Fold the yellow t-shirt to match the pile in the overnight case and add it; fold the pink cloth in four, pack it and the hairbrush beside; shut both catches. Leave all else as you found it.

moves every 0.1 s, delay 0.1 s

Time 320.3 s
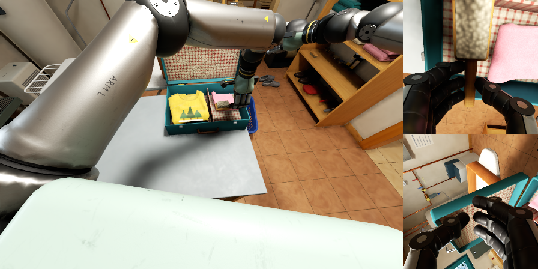C558 R568566401446545571506586450003t500490644i523511646m500511646r477509646e627525275 L543613360500600500487500599011t500514644i523484646m500485646r477486646e483523315 E508558

Rt500504498i500497499m500497499r500497499
Rt500499501i500499500m500499500r500501500
R498498499 L497500498
R497498499m500501501 L496500499
L496499499
Rt500499500
R498499499
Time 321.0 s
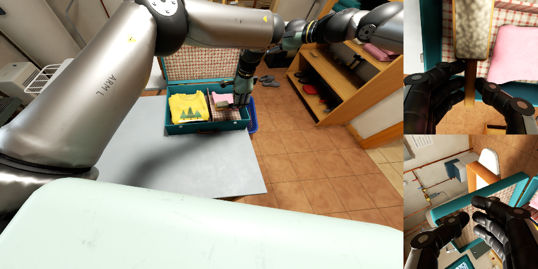C558 R567566401446545571506586450003t500489645i523510647m500510647r477510647e627524275 L542613360500600500487500599011t500514644i523484646m500485646r477486646e482523315 E508558

hold
L499501499
L499506498
L498510498
L498512498
L498513498
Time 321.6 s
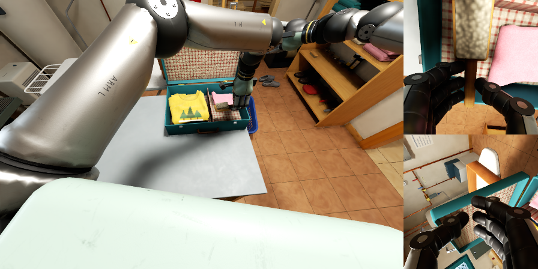C558 R567566401446545571506586450003t500488645i523510647m500510647r477510647e626524275 L542615360500600500487500599011t500514644i523484646m500485646r477486646e482524316 E508558

L499513498
L499510498500501500500
L499505497
L498501498500500500500
hold
